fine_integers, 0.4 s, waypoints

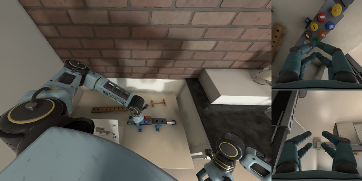R 192 -267 1063, -61 -20 -76, 31 -95 0, 26, tips 18 -21 131, 19 21 131, -19 20 131, -19 -21 131. L 310 146 986, -2 -2 -100, -37 -93 3, 0, tips 18 3 129, 19 -6 129, -19 -5 130, -19 3 130. Base. Camera 118 38 1617, 52 31 -80, 50 -86 0
19181,-26728,106326,28167,4408,-10323,2575,1804,-2083,13129,1857,2112,13122,-1857,2037,13076,-1857,-2060,13082,31044,14567,98586,30609,-5791,-230,0,1807,324,12860,1857,-558,12930,-1857,-549,12995,-1857,332,13005,0,0,0

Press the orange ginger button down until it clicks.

19103,-26849,106286,28181,4410,-10317,2573,1803,-2077,13133,1857,2157,13149,-1857,2013,13062,-1857,-2071,13077,31988,12278,98085,31525,-5990,35,0,1821,-967,12062,1857,1637,11429,-1857,1846,11396,-1857,-1961,11302,-5,-6,-2
